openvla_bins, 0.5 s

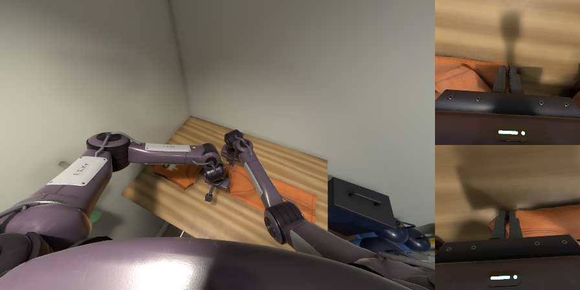R 81 103 806, 5 63 77, 90 30 -30, 6. L 10 209 722, 10 52 85, -90 -30 30, 6. Base. Head 5 52. Camera 1155, 0 -61 -79

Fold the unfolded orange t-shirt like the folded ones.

129 128 128 128 128 128 17 128 128 128 128 129 128 0 128 128 128 128 128
